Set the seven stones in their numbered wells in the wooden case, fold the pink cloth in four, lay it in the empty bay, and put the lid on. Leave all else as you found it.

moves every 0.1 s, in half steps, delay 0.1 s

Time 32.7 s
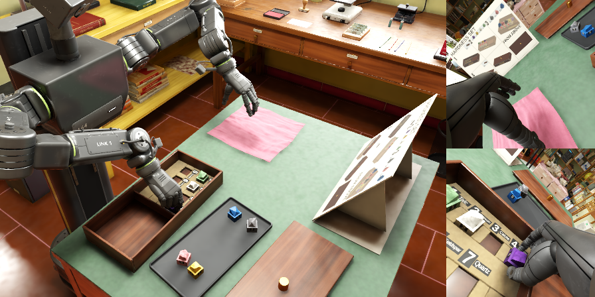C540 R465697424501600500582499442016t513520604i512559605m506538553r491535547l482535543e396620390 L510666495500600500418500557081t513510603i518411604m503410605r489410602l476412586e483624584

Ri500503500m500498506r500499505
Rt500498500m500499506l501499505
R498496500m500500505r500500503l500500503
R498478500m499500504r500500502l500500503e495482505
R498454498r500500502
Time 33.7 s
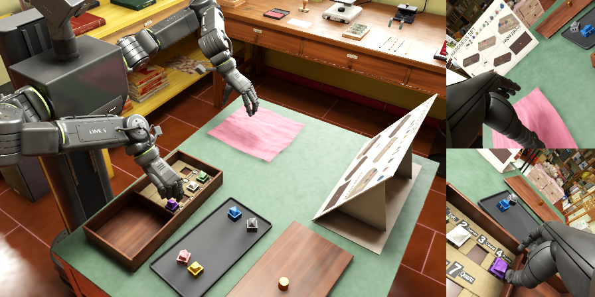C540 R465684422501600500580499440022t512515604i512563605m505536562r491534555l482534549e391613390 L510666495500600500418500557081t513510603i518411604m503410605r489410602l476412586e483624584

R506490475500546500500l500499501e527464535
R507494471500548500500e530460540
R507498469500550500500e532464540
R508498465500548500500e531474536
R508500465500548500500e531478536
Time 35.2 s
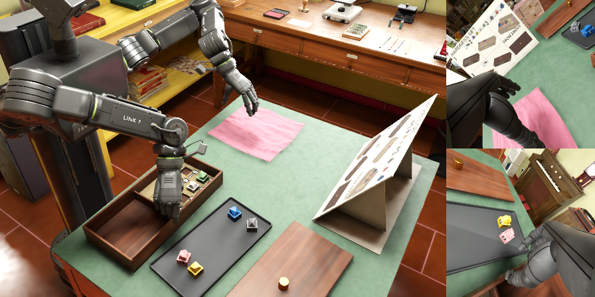C540 R471682403500600500496500400022t513515604i513563605m505536562r492534556l482533550e407602409 L510666495500600500418500557081t513510603i518411604m503410605r489410602l476412586e483624584

R514510450500536500500
R519518426500524500500
R521524419
R519526426498506500500
R511520451
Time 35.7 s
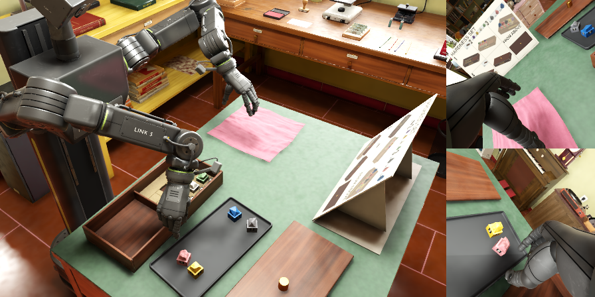C540 R475684393500600501473501404022t513515604i513563605m505536562r492534556l482533550e412608409 L511666495500600500418500557081t513510603i518411604m503410605r489410602l476412586e483624584

R504510474
hold
hold
hold
hold
R497510493
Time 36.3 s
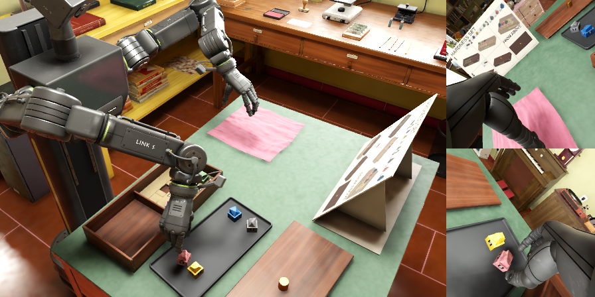C540 R476687386500600500472500404022t513515604i513563605m505536562r492534556l482533550e413611407 L510666495500600500418500557081t513510603i518411604m503410605r489410602l476412586e483624584

R496524489
R495540485500502500500
R493550484e512528494
R494550488e515526499
R495544493
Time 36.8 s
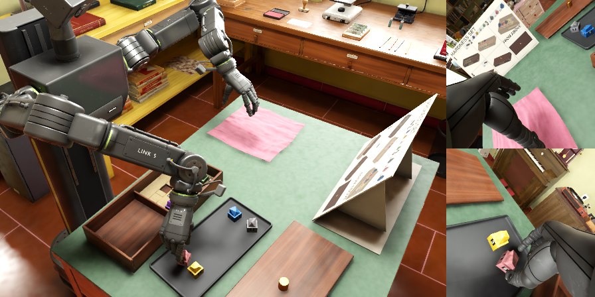C540 R476693384500600500471500404022t513515604i513563605m505536562r492534556l482533550e414614406 L510666495500600500418500557081t513510603i518411604m503410605r489410602l476412586e483624584

R497528497500500498500
R496516499
hold
Rt500502500i500498500
Rt500508500i500492500
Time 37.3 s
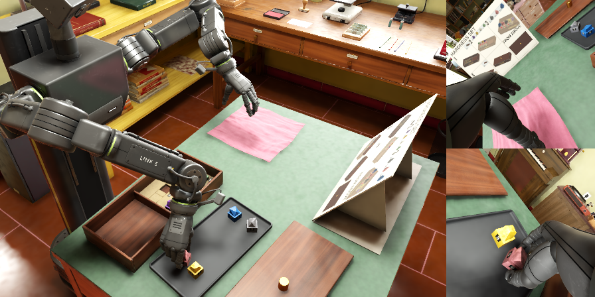C540 R476698383500600500471500404022t513516604i513563605m505536562r492534556l482533550e416617406 L510666495500600500418500557081t513510603i518411604m503410605r489410602l476412586e483624584

Rt500511500i500488500
Rt500510500i501488500
Rt501500500i500498499
Rt501507498i502492497m500500498r500500498l500500498
Rt501514496i502486495m501500497l501500498
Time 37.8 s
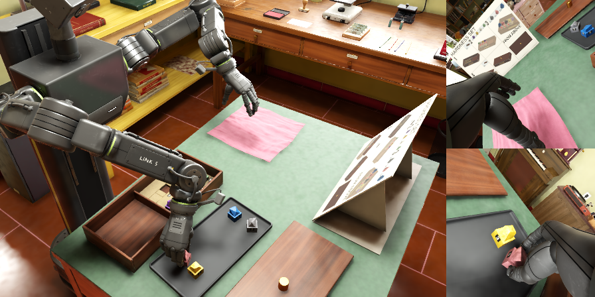C540 R476698383500600500471500404013t513521604i513557605m505536562r492534555l482533550e416617406 L510666495500600500418500557081t513510603i518411604m503410605r489410602l476412586e483624584

Rt501517495i502485495r500500497
R498494500t501518495i502483495m500500497l501501498
R498478500m500500497r500500498
R498454502r500500498l501500498
R495422511m500500497r500500498l500500498
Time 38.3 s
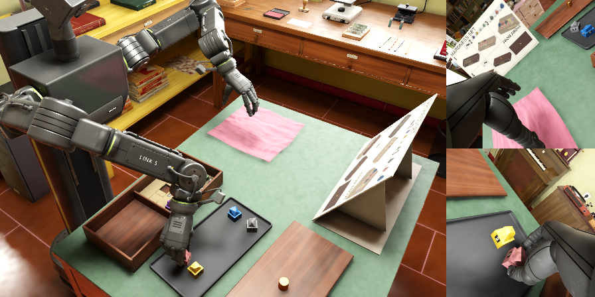C540 R476696383500600500471500404011t512522604i513556605m505536558r492534552l482533547e415616406 L510666495500600500418500557081t513510603i518411604m503410605r489410602l476412586e483624584

R492402525500498500500
R491410537500488500500m500500497r500500498l500500498
R489436547500476500500e473450512
R487464557500464500500m500501498r500501498l500501498e475456511
R485482564500456500500e475462509
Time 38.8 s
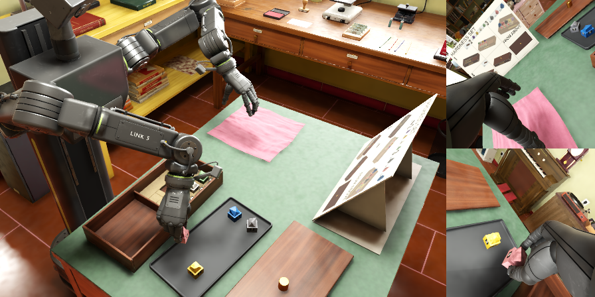C540 R475681389501600500478500402011t512522604i513556605m506536554r492533550l482533545e410607407 L510666495500600500418500557081t513510603i518411604m503410605r489410602l476412586e483624584

R485492575502454500500e478466507
R483496582502452500500
R484498587502454500500r500501499l500501499
R482498588500452500500
R482500588500454500500
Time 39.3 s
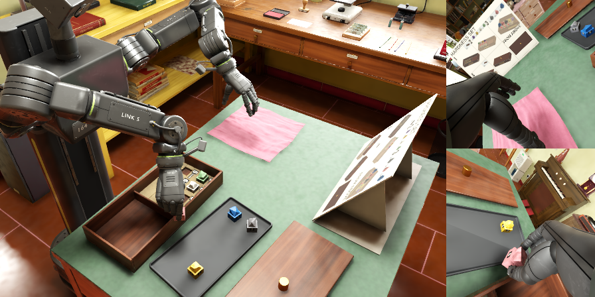C540 R472680405500600500510500400012t512522604i513556605m505537553r492535548l482535543e406600409 L510666495500600500418500557081t513510603i518411604m503410605r489410602l476412586e483624584

R482500588500452500500
R482500588502454500500r500501499
R484498589502452500500e493482515
R482498588502452500500
R482498588502452500500e499494506
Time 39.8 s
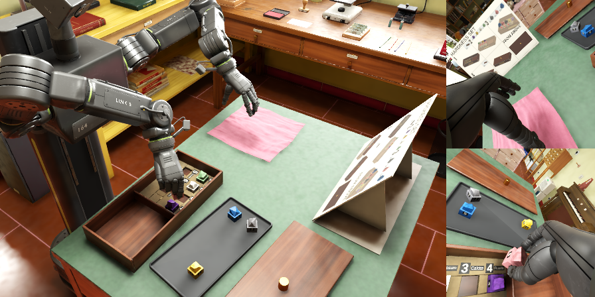C540 R469680422500600500541500409012t512522604i513556605m505537553r492536547l482535543e404596411 L510666495500600500418500557081t513510603i518411604m503410605r489410602l476412586e483624584

R482498588500454500500e501506494
R482500586500454500500
R482500586500454500500
R485500585502454500500
R484506576502456500500e513512499
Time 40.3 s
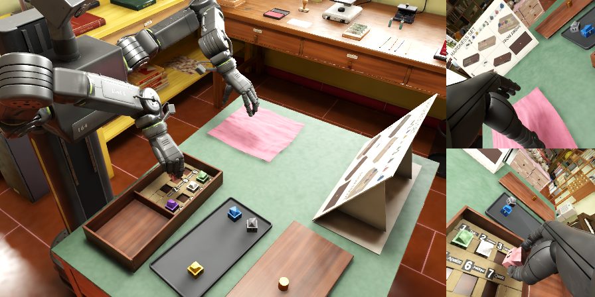C540 R466680441500600499570500429012t512522604i513556605m505537553r492536547l482535543e404595413 L510666495500600500418500557081t513510603i518411604m503410605r489410602l476412586e483624584

R487518565502462500500e519528488
R490534545502474500500e528536486
R494546527
R494538515
hold
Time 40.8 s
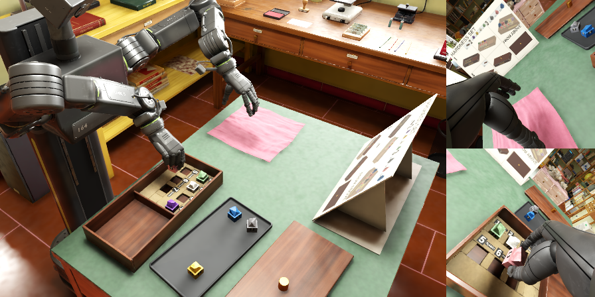C540 R465685450500600500581500442012t512522604i513556605m505537553r492536547l482535543e408599412 L510666495500600500418500557081t513510603i518411604m503410605r489410602l476412586e483624584

hold
hold
hold
hold
R500516498
R500532498500502498500
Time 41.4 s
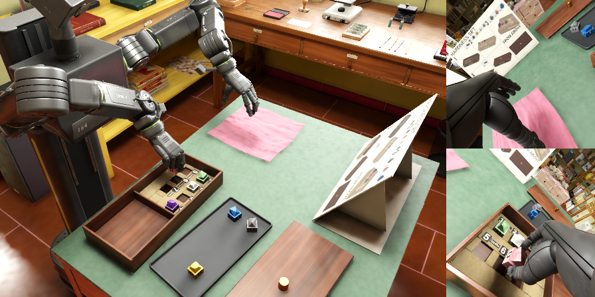C540 R465687451500600500582500442012t512522604i513556605m505537553r492536547l482535543e410601412 L510666495500600500418500557081t513510603i518411604m503410605r489410602l476412586e483624584

R500542500
R498540500
R498534500
R498530500
R496522499
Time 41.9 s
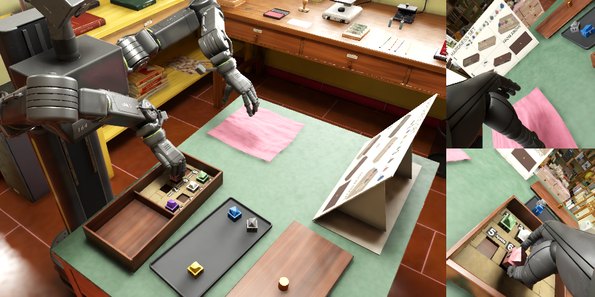C540 R465695451500600500581500441012t512522604i513556605m505537553r492536547l482535543e414606412 L511666495500600500418500557081t513510603i518411604m503410605r489410602l476412586e483624584

hold
hold
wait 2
Rt501509498i501492498
Rt500499500i500499500
Ri500501500
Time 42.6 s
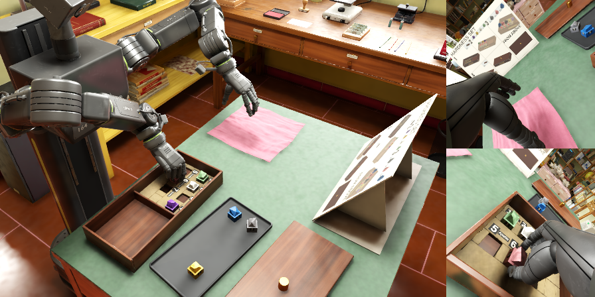C540 R465697451500600500581500441012t512522604i513556605m505537553r492536547l482535543e415608412 L510666495500600500418500557081t513510603i518411604m503410605r489410602l476412586e483624584

Rt500499500i500502500
Rt500499500i500502500
Rt500498500i500503500
Rt500495500i500506500m500499503r500500502l500499503
Ri500505500m500500505r500499503
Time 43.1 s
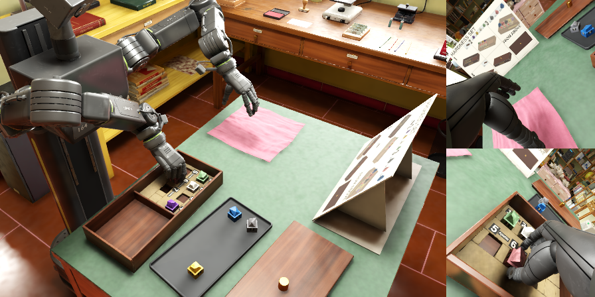C540 R465697451500600500581500441017t512519604i512559605m505537553r492536547l482535543e415608412 L510666495500600500418500557081t513510603i518411604m503410605r489410602l476412586e483624584

Rm500500506r500498506l501498505
Rm500500505r500499504l500500503
R498488500m500500504r500500503e496488507
R498468500m500500503r500500503l500500501
R499440494r500500502l500500501
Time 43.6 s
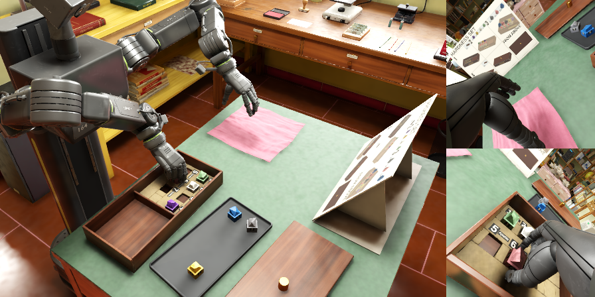C540 R465697451500600500581500441022t512515604i512564605m505537560r492534552l482534548e415607412 L510666495500600500418500557081t513510603i518411604m503410605r489410602l476412586e483624584

R502412482r500499502l501499502
R506410454500502500500l500500501
R515432417500504500500l501499501
R522464386e434500446
R526486369500504500500
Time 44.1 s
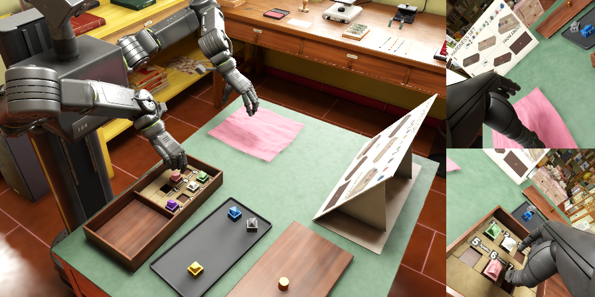C540 R466683445500600500581500441023t512515604i512564605m505537562r492534555l482533549e405600408 L510666495500600500418500557081t513510603i518411604m503410605r489410602l476412586e483624584

R527496363500506500500
R528498361498506500500e452540440
R526500360498506500500e459550439
R526500358498506500500e461562440
R526502358498506500500e465564445
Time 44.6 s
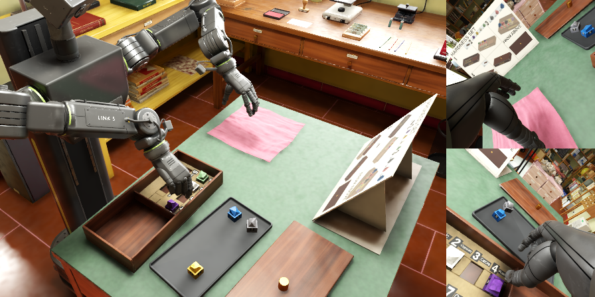C540 R472681419500600501579500438023t512515604i512564605m505537562r492534555l483533550e394605397 L510666495500600500418500557081t513510603i518411604m503410605r489410602l476412586e483624584

R526504358498506500500e473558457
R526510360498506498500e484548470
R527518365e492552473
R524524378e498560475
R518526402
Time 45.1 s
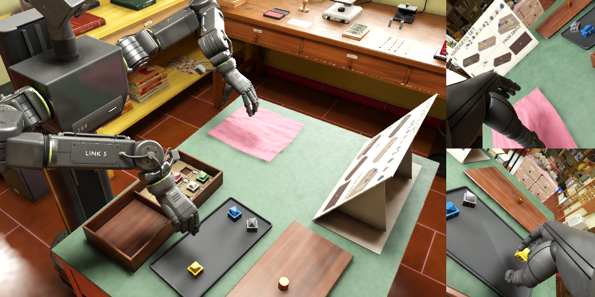C540 R478683388500600501576500435023t512515604i512564605m505537562r492534555l483533550e389619387 L510666495500600500418500557081t513510603i518411604m503410605r489410602l476412586e483624584

R512522431
R507514463
hold
hold
hold
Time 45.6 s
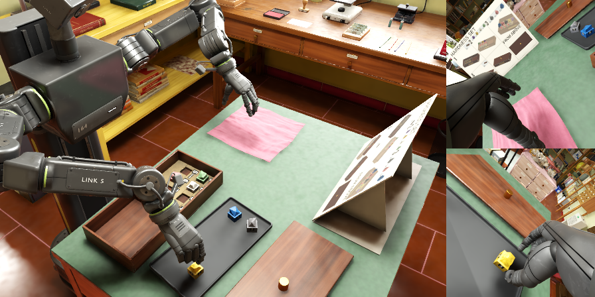C540 R481686377500600500576500435023t512515604i512564605m505537562r492534555l483533550e389623385 L510666495500600500418500557081t513510603i518411604m503410605r489410602l476412586e483624584

hold
hold
hold
R499498504
hold
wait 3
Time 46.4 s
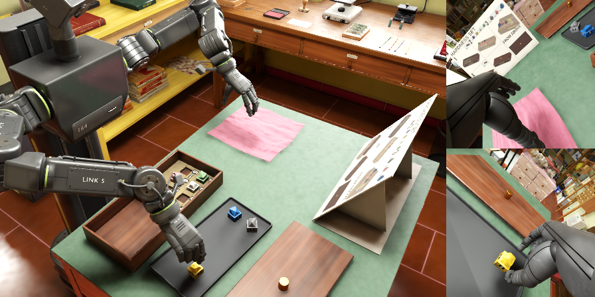C540 R481687378501600500576499435023t512515604i512564605m505537562r492534555l483533550e389623385 L510666495500600500418500557081t513510603i518411604m503410605r489410602l476412586e483624584

R501510496500504502500
R506524491500508502500
R509540490500510502500
R509550490
R506552493500506500500
R503544497
